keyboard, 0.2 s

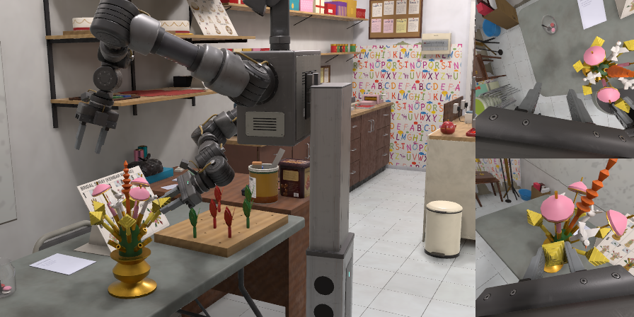R -240 472 1697, -86 51 3, -24 -46 86, 37. L -441 271 1614, -33 94 -6, 80 31 52, 51. Base. Camera 769, 0 19 98, 100 2 0

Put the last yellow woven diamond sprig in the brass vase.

R> a3 f3 s1 x37
